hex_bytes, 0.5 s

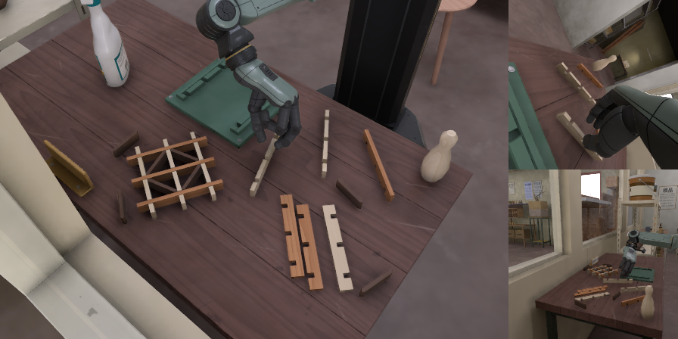R 22 718 614, -9 90 -43, 94 -7 -34, 22, tips 20 36 148, 30 77 150, 8 77 150, -14 48 80. Base. Camera 777, -2 80 59, 100 2 0

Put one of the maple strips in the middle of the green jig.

89F7E4947800800800CF9800800800800800800800800800800800800800800800
